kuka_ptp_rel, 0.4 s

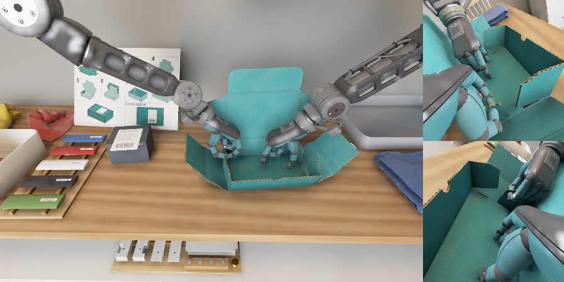R joints -23 45 -73 101 -25 -17 18, -30 -90 18, -1 -1 -100, 19 98 -1, 36, tips 17 14 125, 15 85 126, 6 44 75, -10 40 66. L joints -13 44 -78 105 14 -24 -20, -14 60 37, -8 0 -100, 1 100 0, 0, tips 18 -38 105, 19 -52 107, 6 -45 62, -10 -44 55. Torso joints 591. Base. Camera -566 144 471, 83 -6 -55, -8 -100 -1

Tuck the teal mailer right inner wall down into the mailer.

R: PTP_REL {A1 -15.61, A2 7.93, A3 10.17, A4 15.55, A5 -12.82, A6 -1.81, A7 9.53}
R: GRIP(48.1)
R: SET_thumb({thumb_x -2.4, thumb_y -10.9, thumb_z -1.0})
R: SET_index({index_x 0.1, index_y 6.3, index_z -1.0})
L: PTP_REL {A1 0.07, A2 -0.07, A3 -0.06, A4 -0.22, A5 0.08, A6 0.14, A7 -0.05}
L: GRIP(0.2)
